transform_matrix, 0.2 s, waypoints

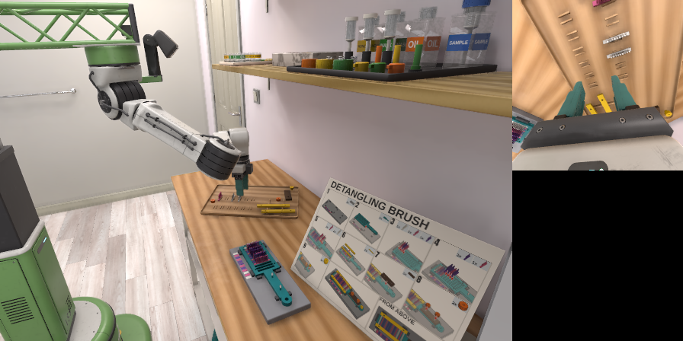R 710 51 83, 0 -1 -100, 59 81 -1, 50. Base. Camera 412 -997 620, 30 87 -38, 94 -34 -4
matrix: -0.805 0.593 0.001 0.710 0.593 0.805 -0.009 0.051 -0.006 -0.006 -1.000 0.083; gripper: 0.050
base: 0.000 0.000 0.000

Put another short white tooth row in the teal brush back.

matrix: -0.858 0.513 0.006 0.717 0.513 0.858 -0.001 0.093 -0.006 0.002 -1.000 0.076
